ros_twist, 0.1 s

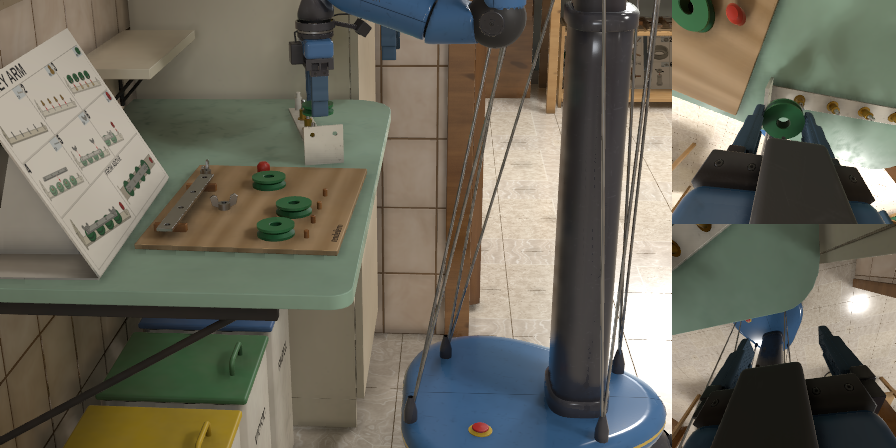R 271 -177 130, 0 0 -100, -4 -100 0, 94. L 389 155 100, 0 1 -100, 25 -97 -1, 54. Base. Camera 176 1997 597, 9 -93 -36, -100 -9 -2

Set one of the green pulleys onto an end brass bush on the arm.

right_twist: {linear: {x: 0.000, y: 0.000, z: 0.000}, angular: {x: 0.00, y: 0.00, z: 0.00}}
right_gripper: {position: 0.094}
left_twist: {linear: {x: 0.067, y: -0.279, z: 0.000}, angular: {x: 0.00, y: 0.00, z: 0.00}}
left_gripper: {position: 0.048}
cmd_vel: {linear: {x: 0.000, y: 0.000}, angular: {z: 0.00}}
